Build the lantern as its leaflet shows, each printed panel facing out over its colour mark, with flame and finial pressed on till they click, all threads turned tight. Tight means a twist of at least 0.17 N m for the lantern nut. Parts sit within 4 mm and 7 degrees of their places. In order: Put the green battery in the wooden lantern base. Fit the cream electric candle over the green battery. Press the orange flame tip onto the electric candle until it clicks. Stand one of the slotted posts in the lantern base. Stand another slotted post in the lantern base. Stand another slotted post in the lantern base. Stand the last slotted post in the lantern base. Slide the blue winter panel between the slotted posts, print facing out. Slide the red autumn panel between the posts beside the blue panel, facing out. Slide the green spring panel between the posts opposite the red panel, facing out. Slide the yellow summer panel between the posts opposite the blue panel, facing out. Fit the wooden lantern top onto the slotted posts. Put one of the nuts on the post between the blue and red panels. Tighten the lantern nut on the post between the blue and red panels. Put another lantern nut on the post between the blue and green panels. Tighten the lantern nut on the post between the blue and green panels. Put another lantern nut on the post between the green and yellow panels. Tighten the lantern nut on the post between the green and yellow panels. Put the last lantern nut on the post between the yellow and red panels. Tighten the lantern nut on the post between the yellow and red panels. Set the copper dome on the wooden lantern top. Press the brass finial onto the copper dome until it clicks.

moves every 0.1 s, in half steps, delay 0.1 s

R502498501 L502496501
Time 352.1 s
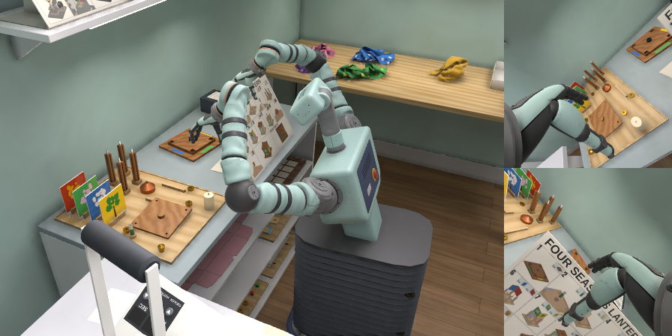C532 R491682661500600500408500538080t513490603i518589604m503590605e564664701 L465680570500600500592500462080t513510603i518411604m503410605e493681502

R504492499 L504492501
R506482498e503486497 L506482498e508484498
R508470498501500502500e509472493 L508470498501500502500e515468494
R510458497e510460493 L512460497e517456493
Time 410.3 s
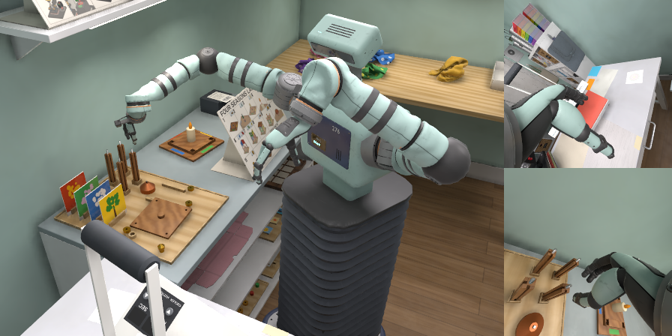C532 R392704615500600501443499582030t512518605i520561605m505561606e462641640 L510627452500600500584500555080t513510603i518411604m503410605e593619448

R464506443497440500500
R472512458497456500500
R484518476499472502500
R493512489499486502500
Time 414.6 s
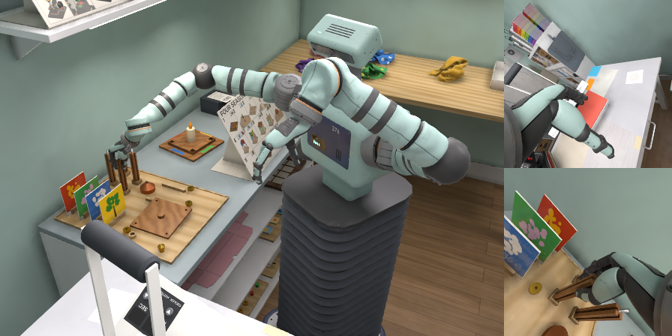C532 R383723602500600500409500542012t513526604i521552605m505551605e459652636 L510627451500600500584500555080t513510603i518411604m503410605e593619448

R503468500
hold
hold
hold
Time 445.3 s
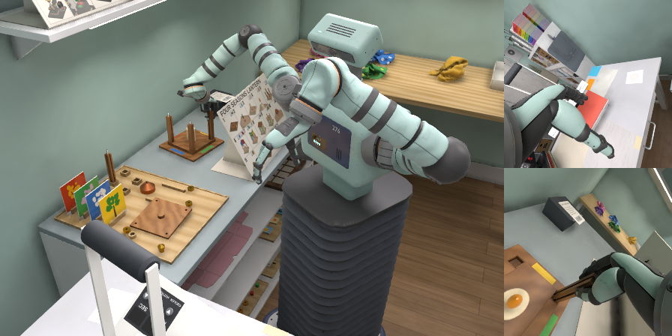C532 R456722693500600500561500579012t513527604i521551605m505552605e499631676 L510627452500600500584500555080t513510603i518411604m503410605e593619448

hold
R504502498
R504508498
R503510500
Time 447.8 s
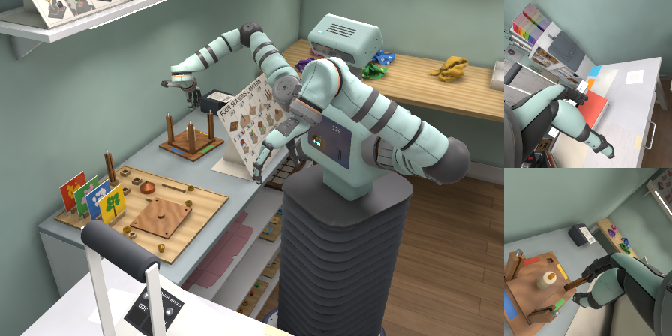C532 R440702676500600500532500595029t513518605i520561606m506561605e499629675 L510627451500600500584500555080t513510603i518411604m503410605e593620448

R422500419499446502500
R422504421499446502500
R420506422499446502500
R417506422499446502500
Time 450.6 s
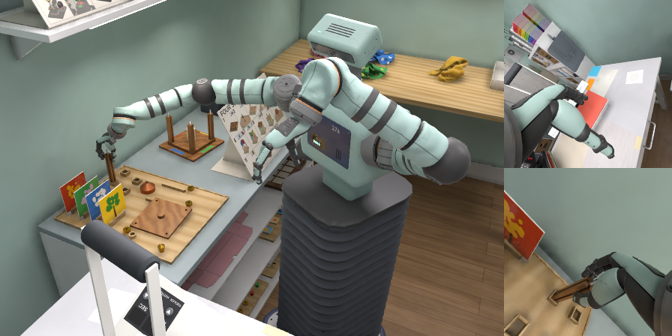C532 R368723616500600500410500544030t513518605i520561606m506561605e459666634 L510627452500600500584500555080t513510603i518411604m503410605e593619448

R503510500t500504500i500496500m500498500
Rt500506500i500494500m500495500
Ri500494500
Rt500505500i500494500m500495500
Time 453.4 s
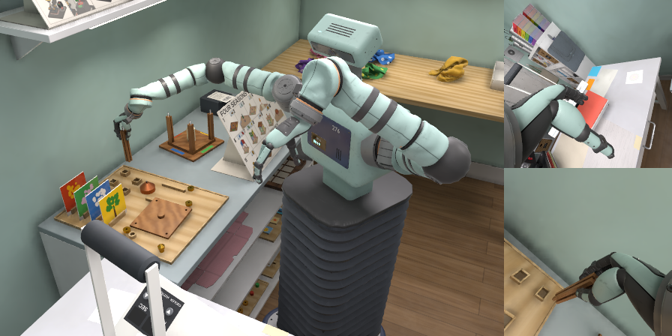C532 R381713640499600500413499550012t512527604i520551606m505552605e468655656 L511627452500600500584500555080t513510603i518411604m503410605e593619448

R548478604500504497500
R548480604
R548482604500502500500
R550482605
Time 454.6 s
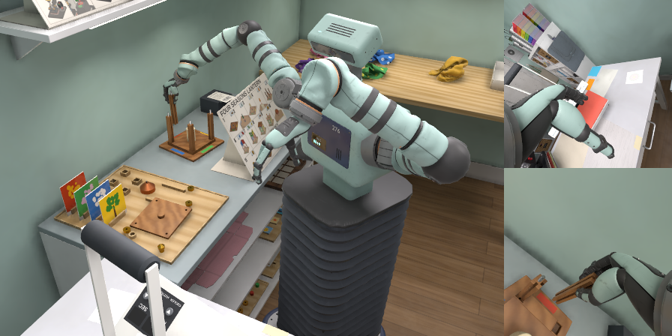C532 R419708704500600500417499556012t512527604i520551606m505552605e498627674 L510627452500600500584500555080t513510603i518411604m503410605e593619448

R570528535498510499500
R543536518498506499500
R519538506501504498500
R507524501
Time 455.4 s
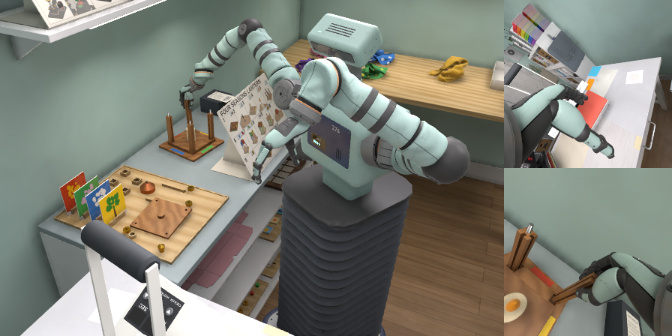C532 R431718711500600500421500561012t512527604i521551606m505552605e499625673 L510627452500600500584500555080t513510603i518411604m503410605e593619448

hold
hold
R500496500
R498496499
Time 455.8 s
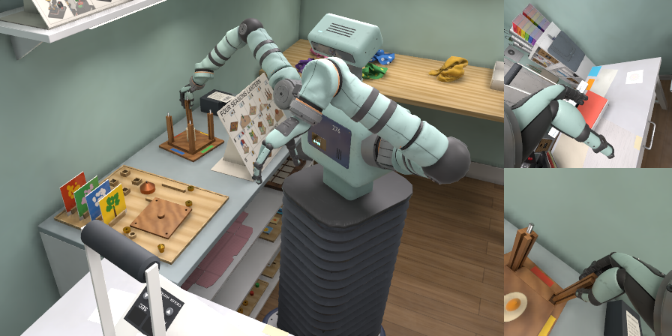C532 R431718711500600500421500561012t512526604i521551606m505552605e499625673 L510627452500600500584500555080t513510603i518411604m503410605e593619448

hold
hold
hold
R509498502499500504500
R513504500498500509500
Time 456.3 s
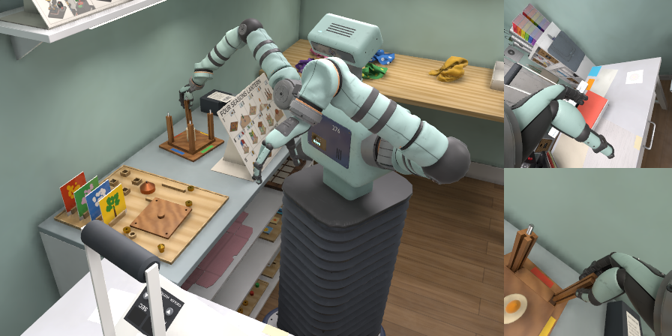C532 R431718711500600500421500561012t512526604i521551606m505552605e499625673 L510627452500600500584500555080t513510603i518411604m503410605e593619448

R511506499
R507506498
R503504500
R503504500
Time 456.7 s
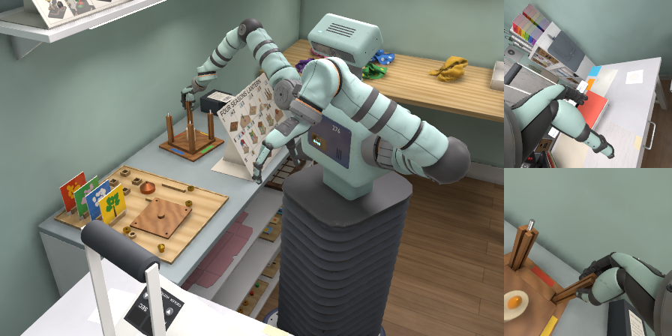C532 R432719711497600499421498561012t512526604i521551606m505552605e499625673 L510627452500600500584500555080t513510603i518411604m503410605e593619448

R503502500
R503502500
R503502500i497488496m500493497
R503502500
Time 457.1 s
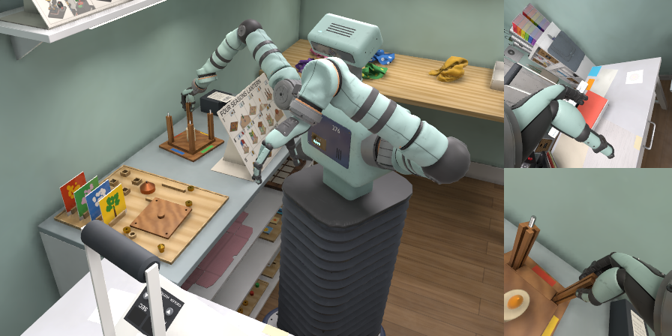C532 R432721711497600499421498561012t512526604i521551606m505552605e499626673 L510627452500600500584500555080t513510603i518411604m503410605e593619448

hold
hold
hold
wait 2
R504496498
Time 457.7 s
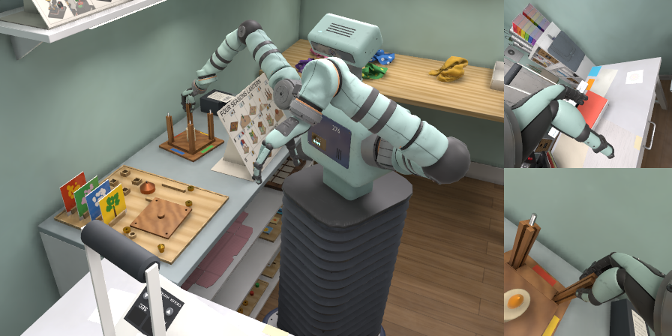C532 R432722711497600499421498561012t512526604i519551606m505552605e499627674 L510627452500600500584500555080t513510603i518411604m503410605e593619448

hold
hold
R504502498
R504508498
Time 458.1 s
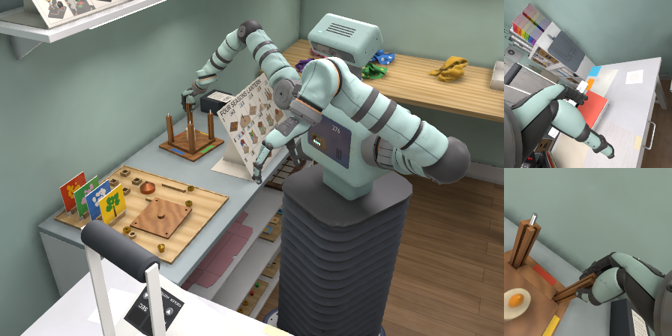C532 R432722711497600499421498561012t512526604i519551606m505552605e499627674 L510627452500600500584500555080t513510603i518411604m503410605e593619448

R503508500
R503506500t502514496i499491497m500495498
Rt501505499i500497499m500498499
Rt500499500i500501500m500501500
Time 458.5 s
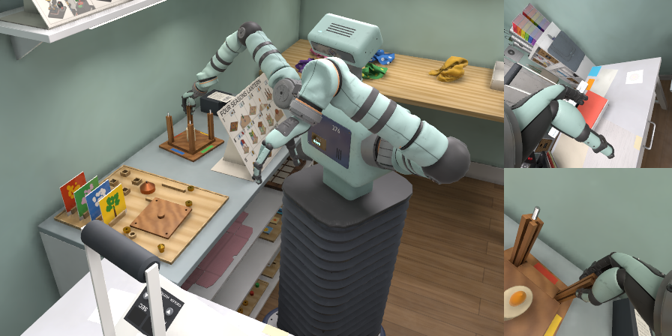C532 R432724711497600499421498561013t512526604i520551606m505552605e499628675 L510627452500600500584500555080t513510603i518411604m503410605e593619448

R503496500t500499500i500502500
Rt500499500i499502500m500502500
Rt500498500i499502500m500503500
Rt500495500i500506500m500506500
hold
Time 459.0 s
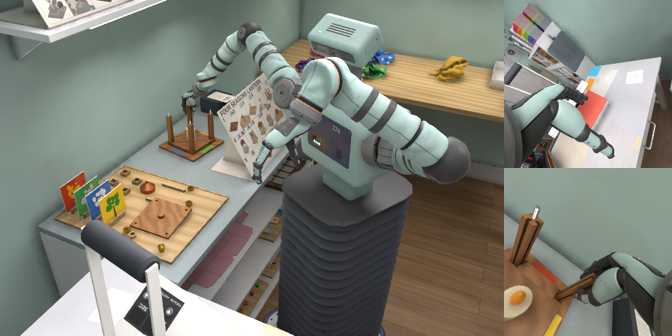C532 R432724711497600499421498561018t512523605i519554606m505555605e498628675 L510627452500600500584500555080t513510603i518411604m503410605e593619448

Rt501497499m500503500
Rt501499500
Ri500500499
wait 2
R503464500
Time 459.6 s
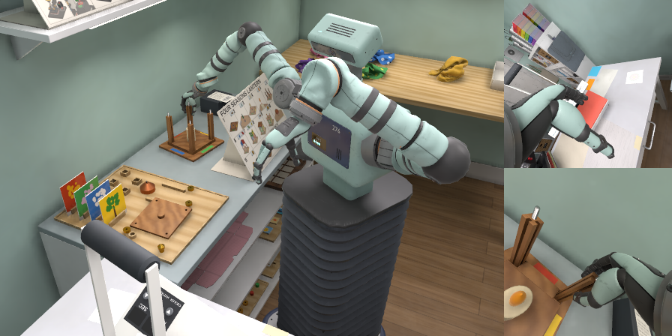C532 R432724711497600499421498561026t513519605i520559605m505559605e498628675 L510627452500600500584500555080t513510603i518411604m503410605e593619448

R500430497t500503500i500498500m500498500
R489416483500498500500t500505500i500496500m500496500
R473418467498494499500t500505500m500496500
R454440443498490499500t500501500i500501500m500501500
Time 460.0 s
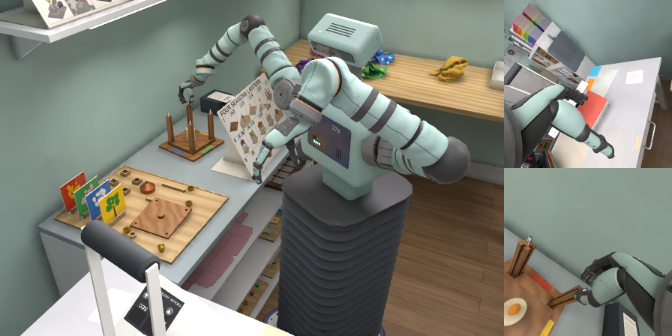C532 R430710709496600500421497561021t513523605i520556605m505556605e501621672 L510627452500600500584500555080t513510603i518411604m503410605e593619448

R438462421500490497500t500506499i500498500m500498500
R431476411t500501500i500499500
R434480408500498500500t500505499
R441486406500502500500t501511497i500495499m500495498
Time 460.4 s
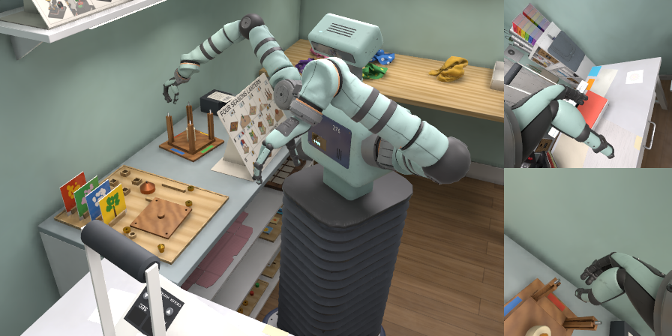C532 R418703694498600499418499557016t513526604i520555605m505555605e500620670 L510627452500600500584500555080t513510603i518411604m503410605e593619448

R448490409500506500500t500499500i500499500m500499500
R459494421500508500500
R472496437500508500500
R486498464m500501501
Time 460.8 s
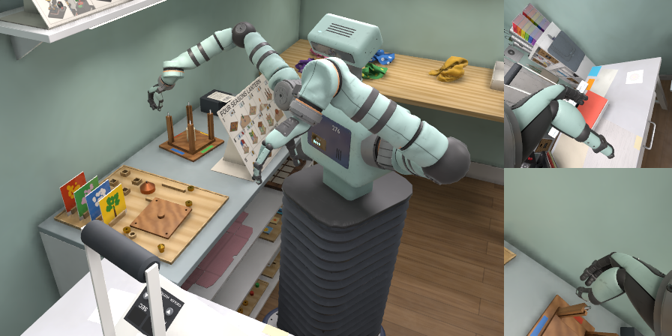C532 R405702673499600500420499560013t513527604i520553605m505553605e493628671 L510627452500600500584500555080t513510603i518411604m503410605e593619448

hold
R503496500499500502500
hold
hold
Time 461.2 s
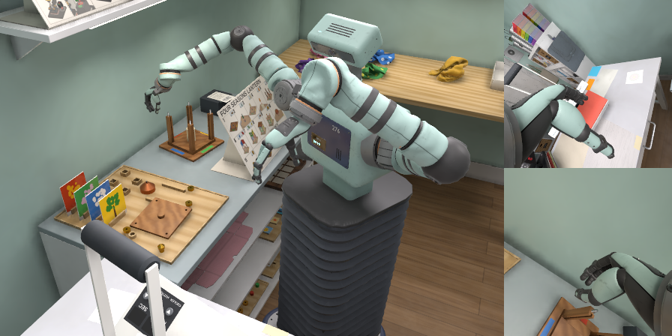C532 R404702670499600499421499561015t513525604i520553605m505553605e491631671 L510627452500600500584500555080t513510603i518411604m503410605e593619448

B500500501
B499502510
B498505527
B497508543
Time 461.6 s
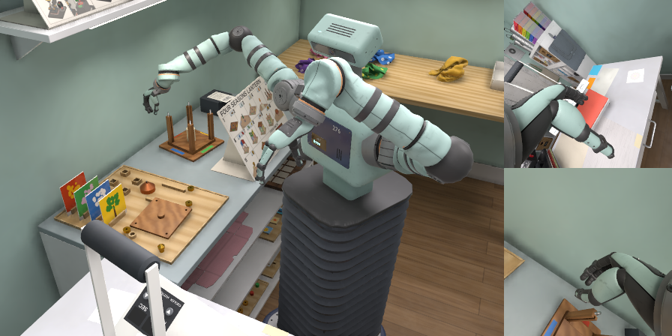C532 R402702668499600499420500560015t513525604i520553605m505553606e490631670 L512627451500600500583500556080t513510603i518411604m503410605e595619448

B496510554
B496511558
B496510556
R501498502 B496508546
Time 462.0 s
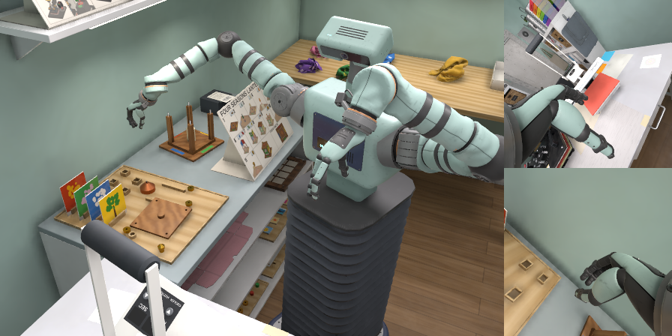C532 R393701634499600499411499546015t513525604i520553605m505553606e480630654 L538627439500600500572500569080t513510603i518411604m503410605e617620450

B498506530
B499503513
hold
hold
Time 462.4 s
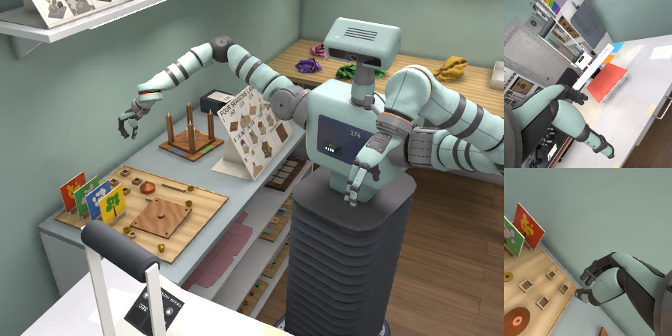C532 R390701619499600499408499539015t513525604i520553605m505553605e474631643 L550627435500600500567500574080t513510603i518411604m503410605e631619453

hold
hold
hold
R495498472500502500500
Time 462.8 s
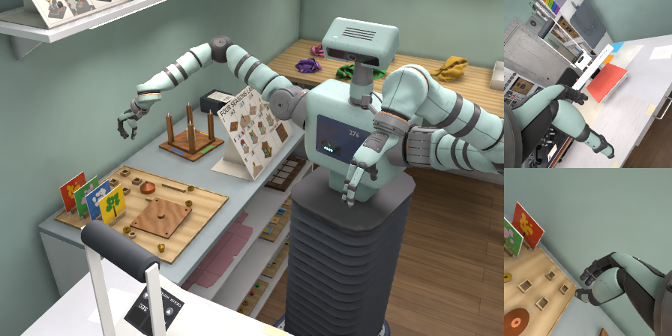C532 R390702619499600499408500539015t513525604i520553605m505553606e474631643 L550627436500600500567500574080t513510603i518411604m503410605e631619453

R483504441
R473510419500504500500
R467514406500506500500
R465516397
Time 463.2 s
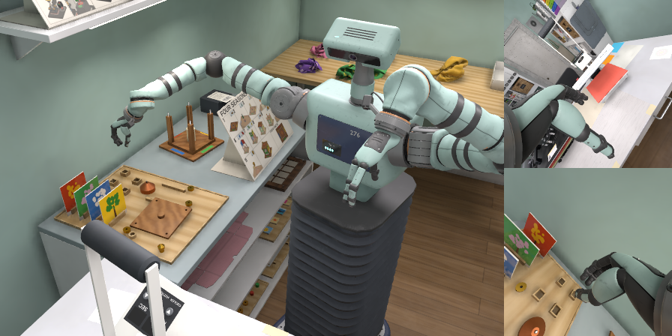C532 R385704606500600499409500541015t513525604i520553605m505553605e468644641 L550627436500600500567500574080t513510603i518411604m503410605e631619453

R466514395501504502500
R465516398e453550401
R466518402501502502500e464528396
R469518414e472514400
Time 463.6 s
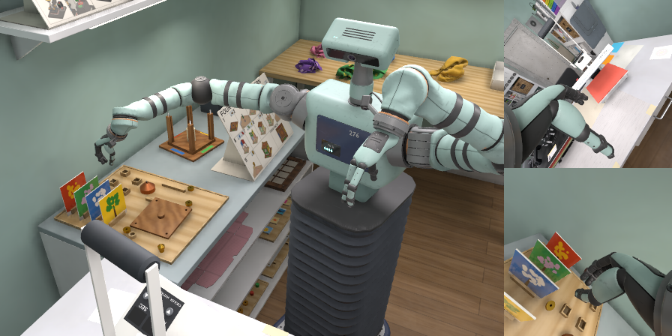C532 R377708583501600499410501544015t513525604i520553605m505553605e457660624 L550627436500600500567500574080t513510603i518411604m503410605e631619453

R474518428e482508410
R483522451e492508435
R492520474e493504459
R499512491501500502500
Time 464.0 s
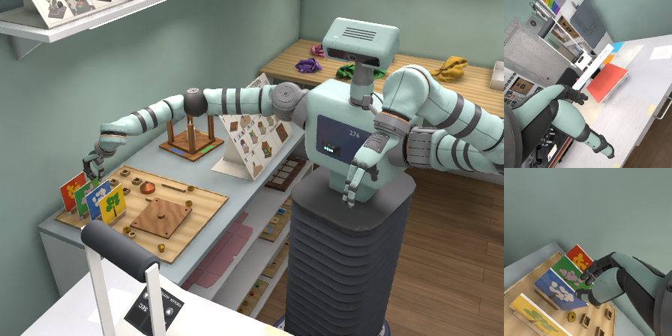C532 R372713569501600500410501544015t513525604i520553605m505553605e453662606 L550627435500600500567500574080t513510603i518411604m503410605e631619454

R502502499
hold
hold
R501516502
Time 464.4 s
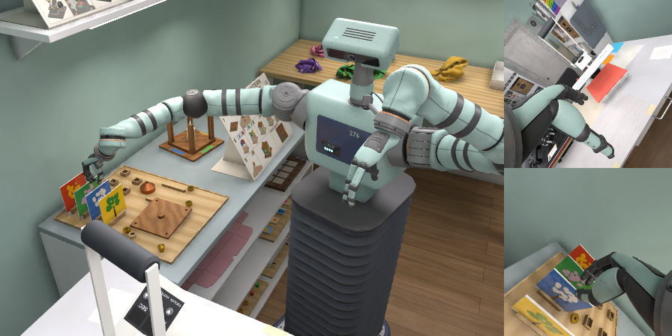C532 R371715569500600500410500544015t513525604i520553605m505553605e453663603 L550627436500600500567500574080t513510603i518411604m503410605e631619454

R501534502e503512491
R501536502e502512489
R501528502
R502520503
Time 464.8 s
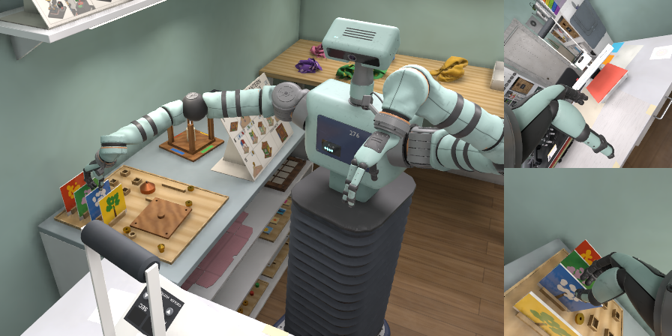C532 R371722569500600500410500544015t513525604i520553605m505553605e453665602 L550627436500600500567500574080t513510603i518411604m503410605e631619454

R504512502500500503500t500502500i500498500m500497500
R504506499t500505500i500496500m500494500
hold
Rt500504500i500496500m500494499
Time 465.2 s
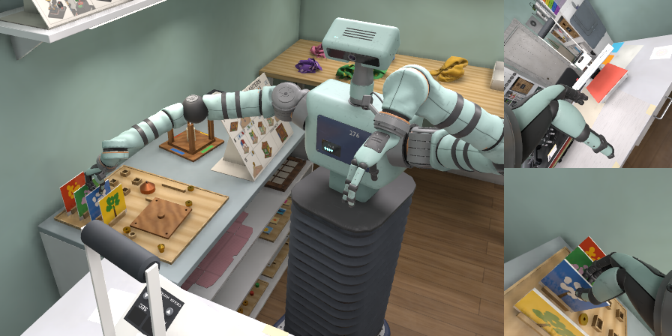C532 R371725569499600500410499544010t513528604i520551605m505550606e453667602 L550627436500600500567500574080t513510603i518411604m503410605e631619454

Rt500504500i500496500m500494499
Rt500504500i500496500m500495500
Rt500504500i500496500m500496500
Rt500499500i500495500m500501500
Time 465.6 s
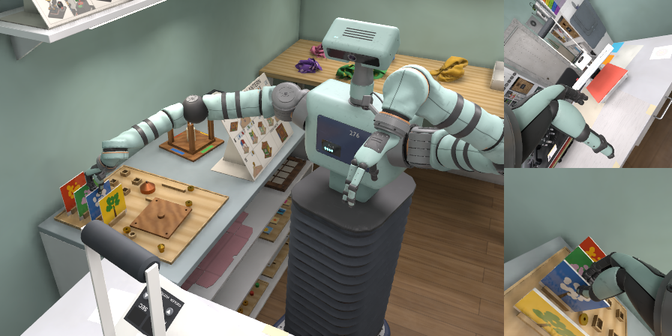C532 R371725569499600500410499544001t513531605i520547605m505544606e453667602 L550627436500600500567500574080t513510603i518411604m503410605e631619454

Rt500501499m500499499
Rt500507498i500499499m500496498
Rt501513496i499498498m499494497
Rt501516495i499496498m499493497
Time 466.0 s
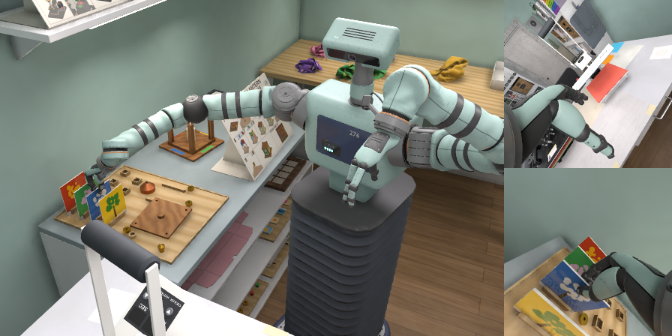C532 R371725569499600500410499544000t513531605i520544606m506544605e453667602 L550627436500600500567500574080t513510603i518411604m503410605e631619454

Rt501514495i499495498
R503492500m499492496
R503488500
R504482502
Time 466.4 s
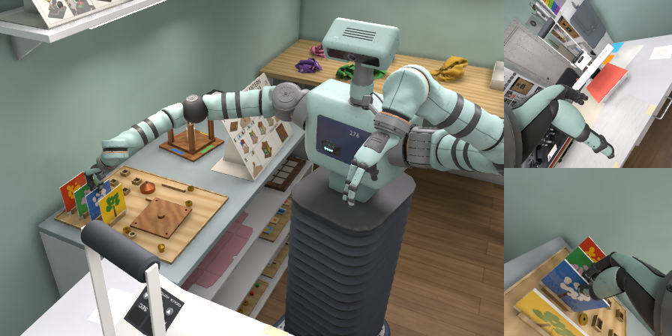C532 R371725569499600500410499544000t513533604i520545605m505544605e453667602 L550627436500600500567500574080t513510603i518411604m503410605e631619454

R504476502
R501468502
R503466500
R504476499
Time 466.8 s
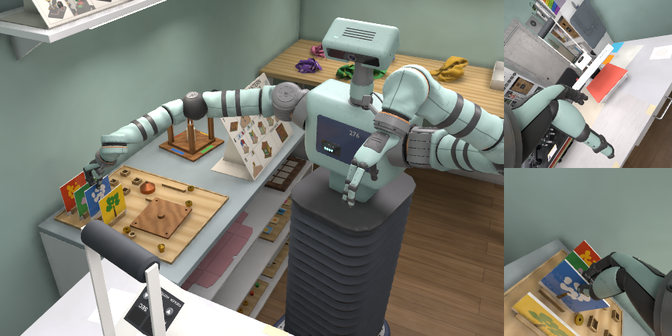C532 R371720569499600500410499544000t513533604i520545605m504544605e453664603 L550627436500600500567500574080t513510603i518411604m503410605e631619454

hold
hold
hold
hold
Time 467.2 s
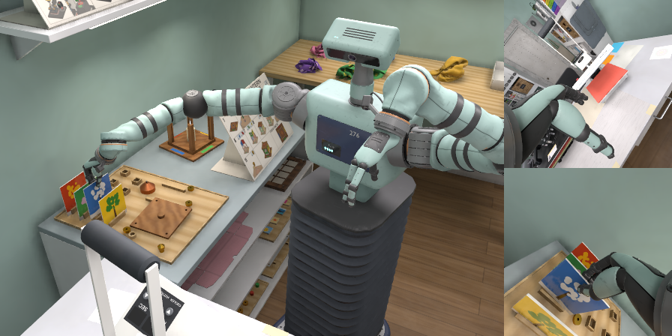C532 R371718569499600500410499544000t513533604i520545605m504544605e453663603 L550627436500600500567500574080t513510603i518411604m503410605e631619454

R517486532500506500500
R533474565500514500500
R543468587500522500500
R550462599500528500500
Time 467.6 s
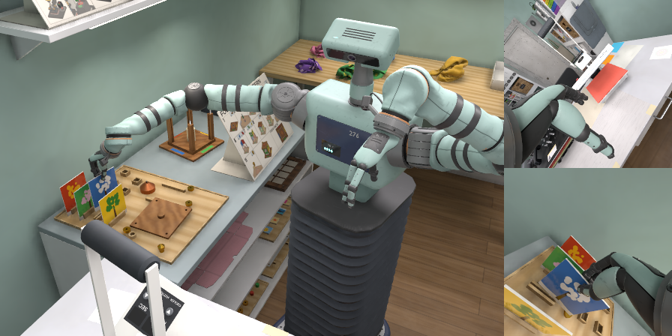C532 R375715578499600500414499550000t513533604i520545605m504544605e454660611 L550627435500600500567500574080t513510603i518411604m503410605e631619454

R553460604499532498500
R553460604500536497500
R555458603502540499500
R555456603502544499500
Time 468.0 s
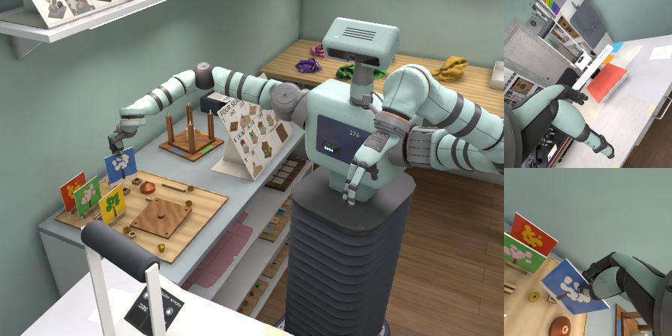C532 R386707600498600500429499570000t513533604i520545605m504544605e460649629 L550627436500600500567500574080t513510603i518411604m503410605e631619454

R555456603501548497500
R556454602500552497500t501512495i498494497
R558456601502560499500
R558456601503564498500
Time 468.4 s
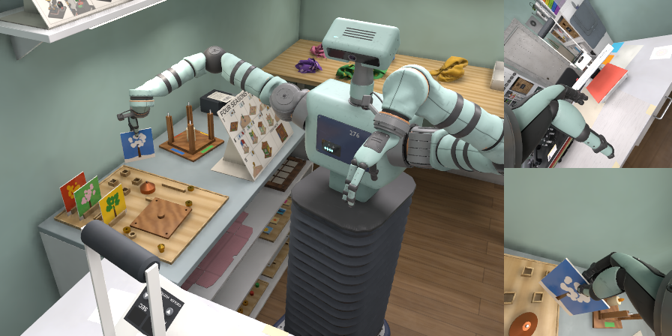C532 R398698623499600501459499591000t513533604i520545605m504543605e468639640 L550627436500600500567500574080t513510603i518411604m503410605e631619453

R556456602503566498500
R555458600502568499500
R558460601502566499500
R559462603503560498500
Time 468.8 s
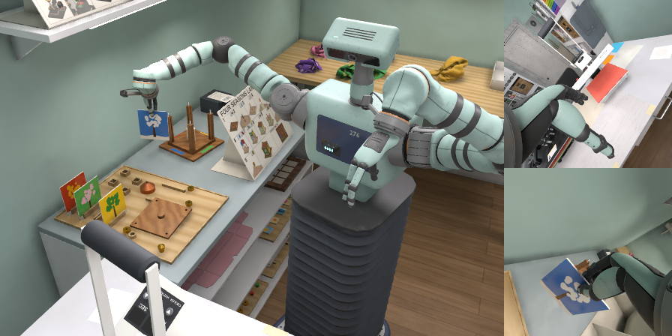C532 R409690644500600502508498600000t513533604i519545605m504543605e476632645 L550627436500600500567500574080t513510603i518411604m503410605e631619453

R559466605503554498500
R555470603502548499500
R549472595502538499500
R543478582502528499500e521492512
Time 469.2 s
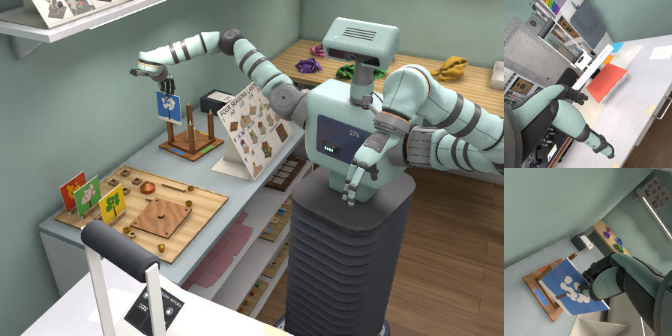C532 R421684667502600503545497589000t513533604i519545605m504543605e482627648 L550627436500600500567500574080t513510603i518411604m503410605e631619453

R532494556500516500500
R520506532500508500500
R511504516502504499500
hold
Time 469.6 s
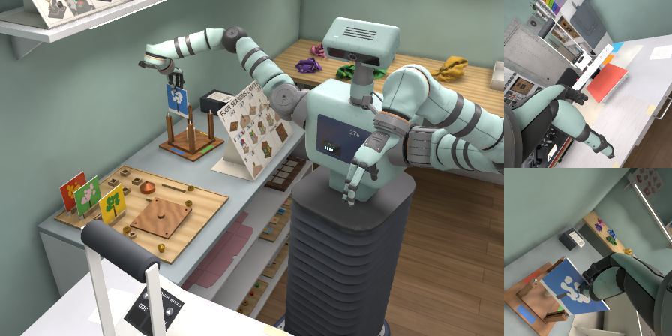C532 R426684678502600503555497584000t513533604i519545605m504543605e485625650 L550627436500600500567500574080t513510603i518411604m503410605e631619453

hold
hold
hold
hold
R501502502500494500500
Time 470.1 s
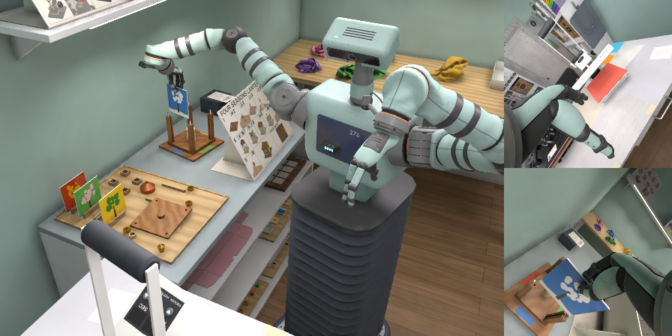C532 R426684678503600503555496584000t513533604i519545605m504543605e485625650 L550627436500600500567500574080t513510603i518411604m503410605e631619453

R498506504499490498500t500512495
R500512503
R502518499500498500500
R504516499
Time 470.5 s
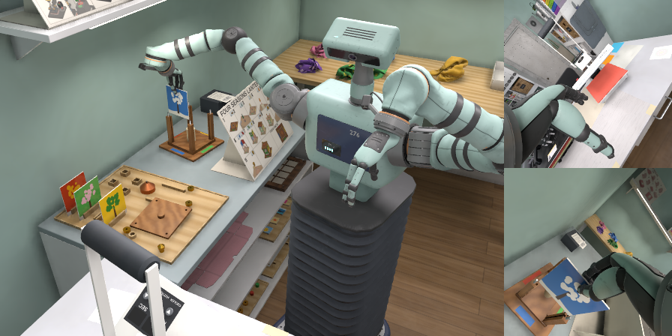C532 R426686679504600503551496586000t513533604i519544605m504543605e485626650 L550627436500600500567500574080t513510603i518411604m503410605e631619453

R503512500
hold
hold
R504496499
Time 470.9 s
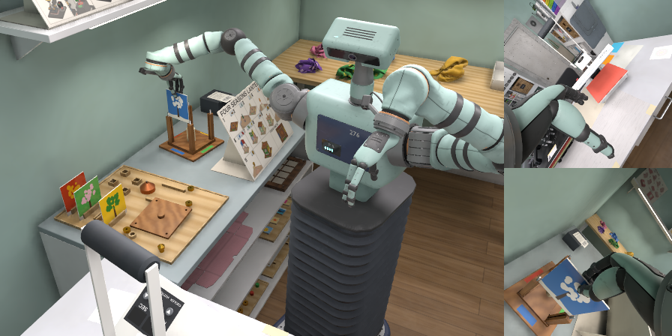C532 R426689679504600503551496586000t513533604i519544604m504543605e484627650 L550627436500600500567500574080t513510603i518411604m503410605e631619453

hold
hold
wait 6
R503496500500502500500
hold
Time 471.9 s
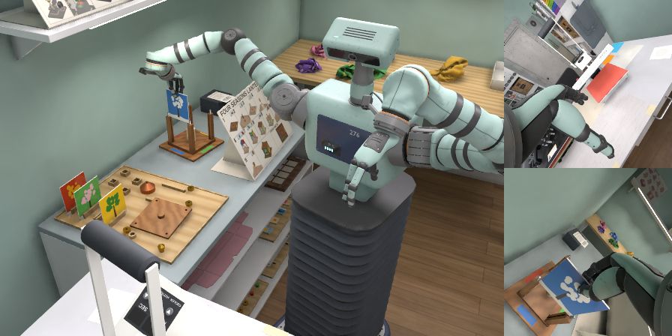C532 R426689678504600503551496586000t513533604i519544604m504543605e484627651 L550627436500600500567500574080t513510603i518411604m503410605e631619453

hold
hold
R506496501
hold
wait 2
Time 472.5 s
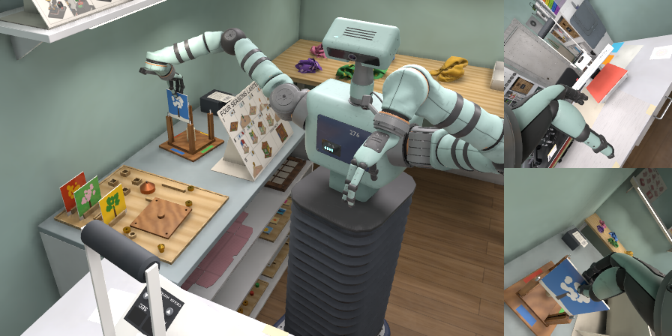C532 R426689679504600503552496586000t513533604i519544604m504543605e484627650 L550627436500600500567500574080t513510603i518411604m503410605e631619453

hold
hold
hold
R503496500t499512496i499495498m500492496
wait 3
